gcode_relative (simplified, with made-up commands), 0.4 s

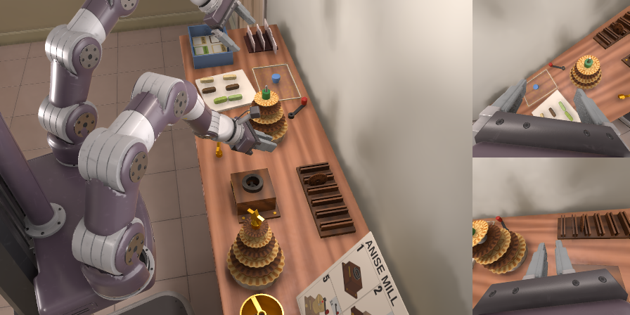R 537 75 135, 78 -6 -62, -9 -100 -2, 20. L 605 378 299, 58 -27 -77, -76 -52 -39, 94. Base. Camera 96 -701 1035, 27 63 -73, 90 -43 -3

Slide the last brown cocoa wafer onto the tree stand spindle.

T1 G91 G1 X37.9 Y-73.9 Z-32.7 A0.0 B4.8 C-9.0 S19.7
